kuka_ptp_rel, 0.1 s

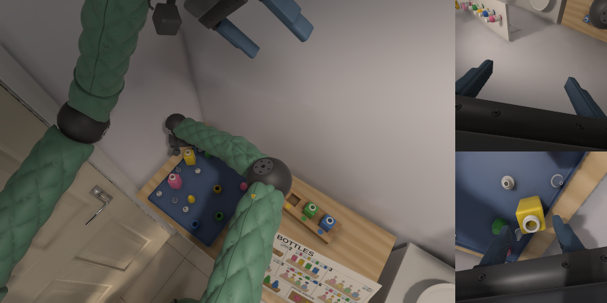R joints 83 11 -111 72 -90 66 -135, 859 79 114, 0 0 -100, -31 95 0, 62. L joints 91 -6 -35 86 -95 97 -115, 658 -282 913, 0 -75 -67, 42 61 -68, 110. Torso joints 919. Base. Camera 335 -315 1169, 46 17 -87, 25 -97 -6

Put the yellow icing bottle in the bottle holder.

R: PTP_REL {A1 -0.73, A2 -0.29, A3 -0.21, A4 -0.78, A5 -0.30, A6 -0.51, A7 -0.26}
R: GRIP(63.0)
